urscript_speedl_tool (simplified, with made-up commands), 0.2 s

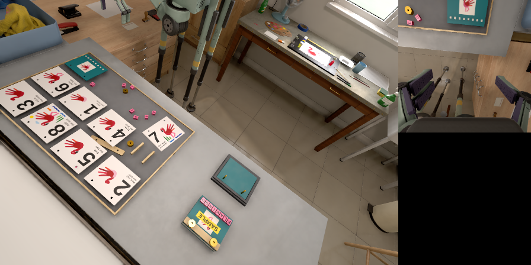R -267 554 978, 0 100 0, -86 0 51, 120. Base. Camera 1554, 21 80 55, 97 -26 0

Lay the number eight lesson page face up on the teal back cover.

speedl(in_tool([0.000, 0.000, 0.000, 0.00, 0.00, 0.00]), a=5)
rq_move(85)
set_base([0.000, 0.000, 0.00])
